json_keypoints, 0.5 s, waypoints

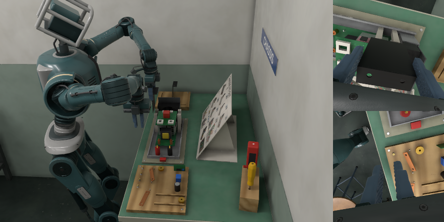R 312 -162 210, 1 0 -100, 97 -24 1, 18. L 396 109 212, 1 0 -100, 24 97 1, 75. Base. Camera 308 -1383 995, 9 85 -51, 99 -13 -4
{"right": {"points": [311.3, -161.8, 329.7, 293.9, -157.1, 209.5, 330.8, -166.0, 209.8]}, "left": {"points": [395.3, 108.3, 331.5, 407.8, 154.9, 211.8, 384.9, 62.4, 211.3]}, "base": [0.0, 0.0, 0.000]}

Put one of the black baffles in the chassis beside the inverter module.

{"right": {"points": [311.2, -161.8, 329.8, 293.9, -157.0, 209.7, 330.8, -165.9, 210.0]}, "left": {"points": [392.7, 110.1, 273.0, 405.2, 150.8, 152.9, 384.7, 67.9, 153.1]}}
